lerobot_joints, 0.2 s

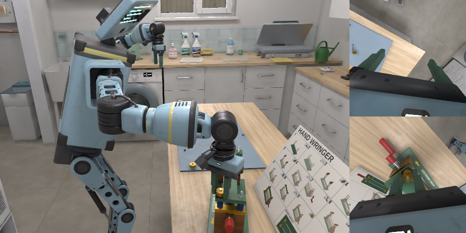R joints 103 100 -87 74 -89 87 119, 278 -745 174, 0 0 -100, -58 82 -1, 25. L joints 122 63 -79 117 -72 108 -122, 388 304 335, 0 0 -100, 0 100 0, 110. Torso joints 470. Base. Camera -56 -1338 689, 29 88 -38, 95 -32 -1
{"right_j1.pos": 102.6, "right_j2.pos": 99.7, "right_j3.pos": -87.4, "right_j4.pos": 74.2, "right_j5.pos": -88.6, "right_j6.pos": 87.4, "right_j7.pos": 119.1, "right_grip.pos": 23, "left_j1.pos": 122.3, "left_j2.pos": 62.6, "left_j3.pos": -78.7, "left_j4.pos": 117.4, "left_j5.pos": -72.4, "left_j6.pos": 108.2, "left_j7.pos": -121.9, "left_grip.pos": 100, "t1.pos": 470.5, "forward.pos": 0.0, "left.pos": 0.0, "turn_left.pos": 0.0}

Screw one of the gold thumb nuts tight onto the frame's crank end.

{"right_j1.pos": 102.3, "right_j2.pos": 99.7, "right_j3.pos": -87.2, "right_j4.pos": 74.2, "right_j5.pos": -88.5, "right_j6.pos": 87.3, "right_j7.pos": 116.1, "right_grip.pos": 0, "left_j1.pos": 122.4, "left_j2.pos": 62.6, "left_j3.pos": -78.7, "left_j4.pos": 117.4, "left_j5.pos": -72.4, "left_j6.pos": 108.2, "left_j7.pos": -121.8, "left_grip.pos": 100, "t1.pos": 470.5, "forward.pos": 0.1, "left.pos": 0.1, "turn_left.pos": 0.0}
